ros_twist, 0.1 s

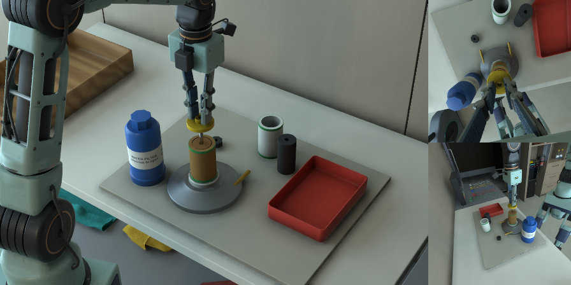R 462 -152 229, -1 1 -100, -34 -94 0, 21. Base. Camera -664 -538 1116, 74 23 -63, 27 -96 -4

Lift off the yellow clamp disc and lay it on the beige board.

twist: {linear: {x: -0.074, y: -0.071, z: 0.041}, angular: {x: 0.00, y: 0.02, z: 0.16}}
gripper: {position: 0.000}
cmd_vel: {linear: {x: 0.000, y: 0.000}, angular: {z: 0.00}}
